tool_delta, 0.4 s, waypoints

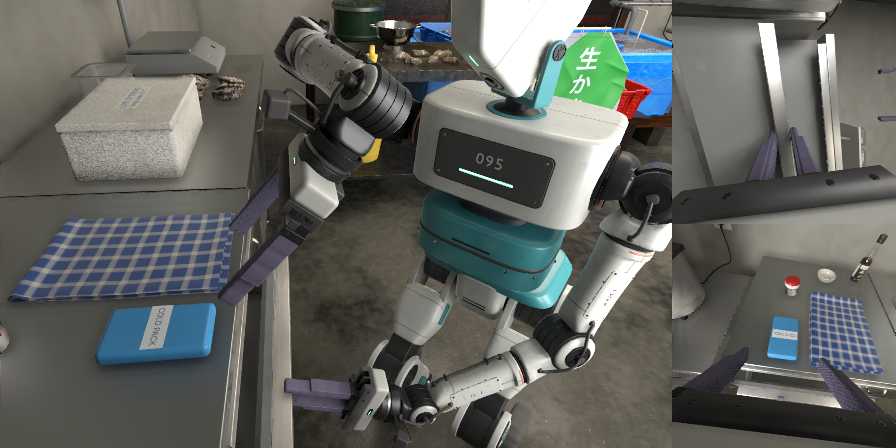R -121 354 434, -64 77 -7, -11 0 99, 128. L -72 684 462, -95 -30 -10, 30 -95 3, 24. Camera 780, 1 57 82, 100 -2 0

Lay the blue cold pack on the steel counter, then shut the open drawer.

R500500501 L501482551503500500476
